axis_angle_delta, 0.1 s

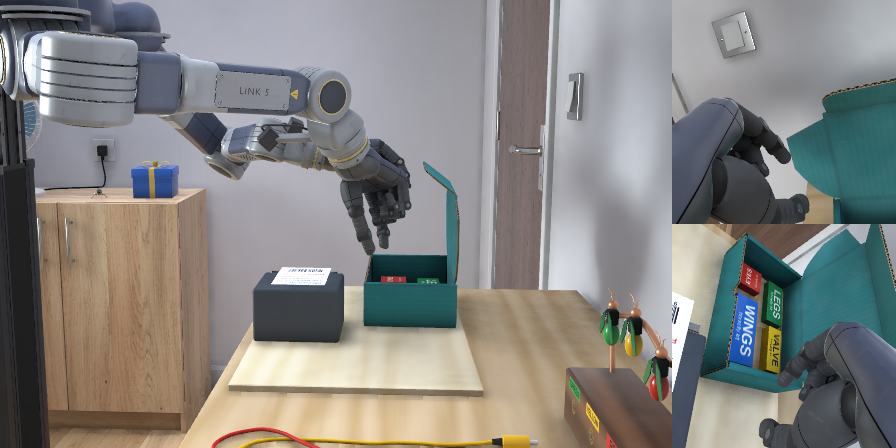R 525 -164 144, 20 -9 -98, 42 91 0, 18, tips 15 23 124, 15 70 126, 7 43 74, -10 40 66, -21 39 60. L 555 113 184, 62 -27 -74, -78 -30 -55, 18, tips 15 -24 125, 16 -70 125, 6 -43 74, -10 -40 66, -21 -39 59. Base. Camera 524 -1268 347, -5 99 -16, 100 5 0

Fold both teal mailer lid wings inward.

right position: 0.5 -0.7 0.4; rotation: 0.26 0.47 -0.84 8.9; gripper: 1.8; thumb: 0.0 0.0 0.0; index: 0.0 0.0 0.0; middle: 0.0 0.0 -0.1; little: 0.0 0.0 0.0
left position: 1.1 1.5 -0.2; rotation: -0.74 0.67 0.06 8.5; gripper: 1.8; thumb: 0.0 0.0 0.0; index: 0.0 0.0 0.1; middle: 0.0 0.0 0.0; ring: 0.0 0.0 0.0; little: 0.0 0.0 0.0
base: 0.0 0.0 0.0
